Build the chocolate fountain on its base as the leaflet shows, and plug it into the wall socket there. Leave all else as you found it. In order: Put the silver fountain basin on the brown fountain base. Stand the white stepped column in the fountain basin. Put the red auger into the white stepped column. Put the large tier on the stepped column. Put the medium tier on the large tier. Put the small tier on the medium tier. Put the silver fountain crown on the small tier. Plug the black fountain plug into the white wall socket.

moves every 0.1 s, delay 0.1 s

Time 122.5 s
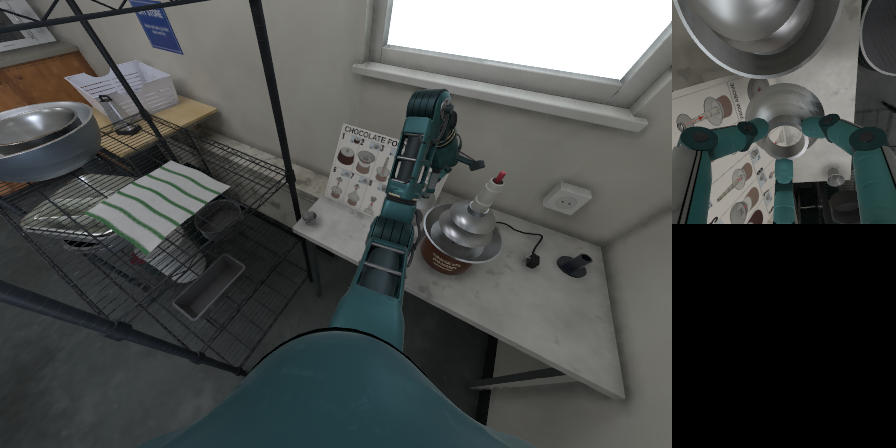C551 R561604372502600506406504467037t500475652i524514652m476514652e526596320 E500551

R523449498500506499500
R523449495500506500500
R525452491499507500500
R528456487498507500500
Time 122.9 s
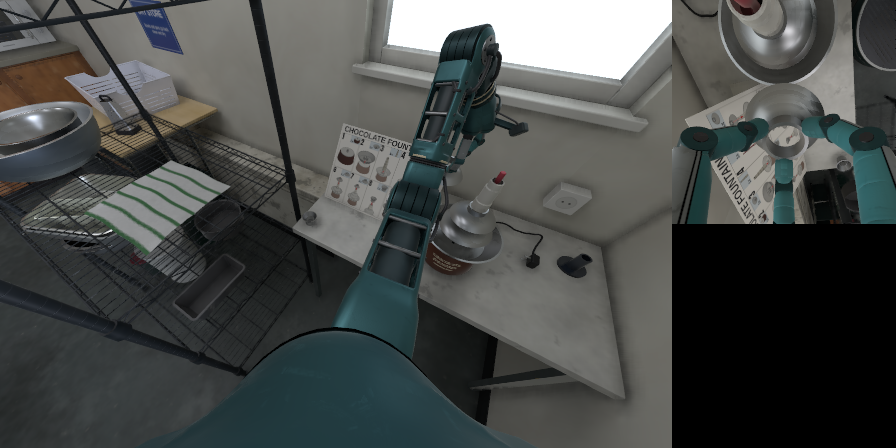C551 R571583371503600506403504475037t500475652i524514652m476514652e533575323 E500551

R533464482498508501500
R536472478498508502500
R536486477498508501500
R531499479498506501500
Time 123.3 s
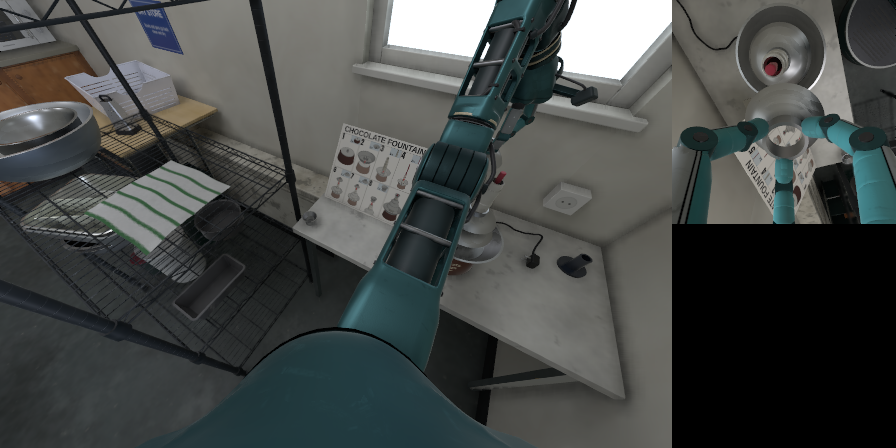C551 R584567363502600502401502486037t500475652i524514652m476514652e541555318 E500551

R521512485499504501500
R512520491
R505526496500501500500
R501527499
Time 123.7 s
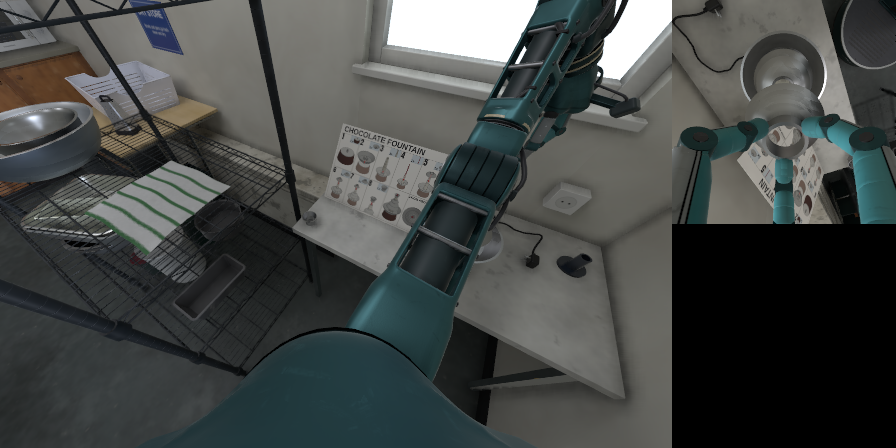C551 R594571356500600500400500493037t500475652i524514652m476514652e547556315 E500551

R500523500
R499519500
R499512500
R499507500499500500500
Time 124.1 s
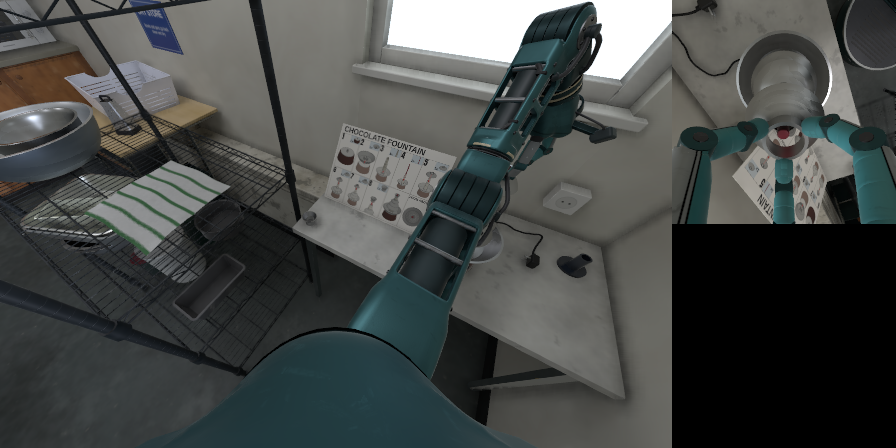C551 R595581356500600500400500493037t500475652i524514652m476514652e547567315 E500551

hold
R500501500
hold
hold
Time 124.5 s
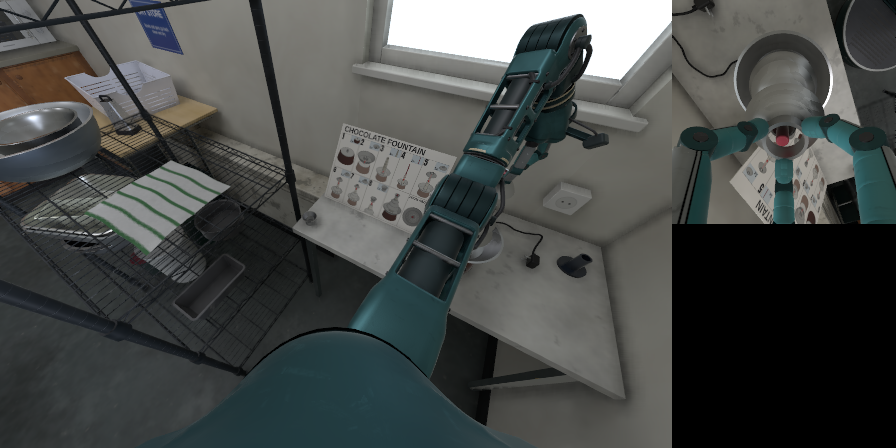C551 R595583356500600499400500493037t500475652i524514652m476514652e547568315 E500551

hold
Rt500515494m520490490
R501501500
R502502500
R502505499
R501508499
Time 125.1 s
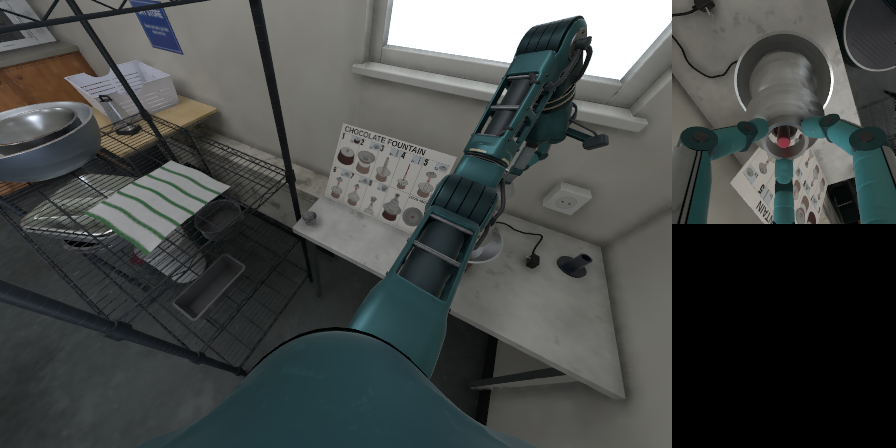C551 R595583356500600499400500493037t500475652i524514652m476514651e548568315 E500551

R500512500
R500514500
R500515500
R500517500
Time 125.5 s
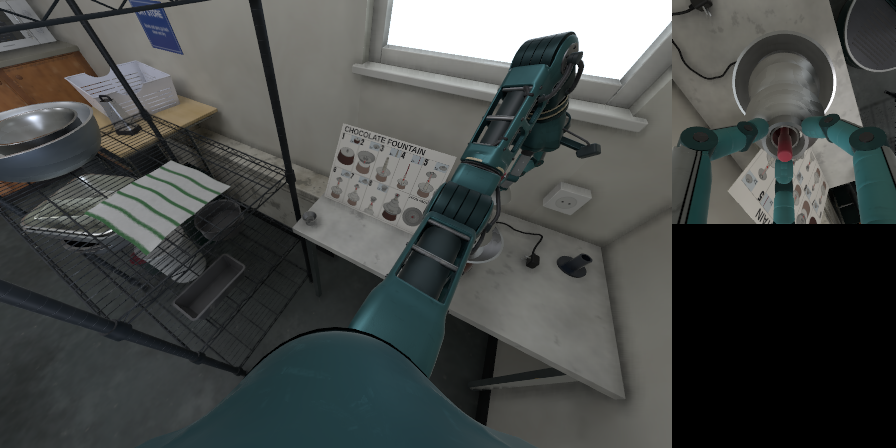C551 R595588356500600500400500493037t500475652i524514652m476514651e547573314 E500551

R500519500
R500520500
R499518500m520490491
R499514500m520490491
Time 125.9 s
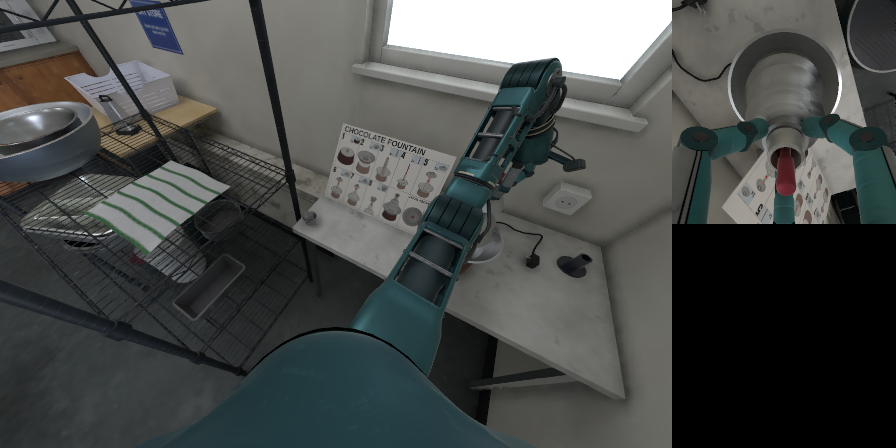C551 R595596356500600499400500493037t500475652i524514652m476514651e547580314 E500551

R500509500m520490491
R500504500m520490491
R500502500m520490491
Rm520490491
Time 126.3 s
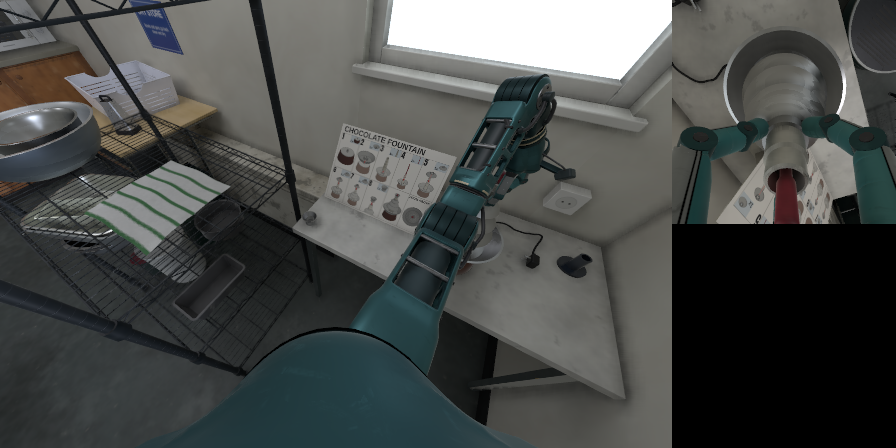C551 R595601356500600499400500493037t500475652i524514652m476514651e547583313 E500551

Rm520490491
Rm520490491
Rt500511496i485491494m515493494
Rt500504499i495497498m505497498
Rt500499500i501500500m499500500
Rt500499500
Rt500498500i501501500m499501500
Rt500498500i502501500m498501500
Rt500493500i505503500m495503500
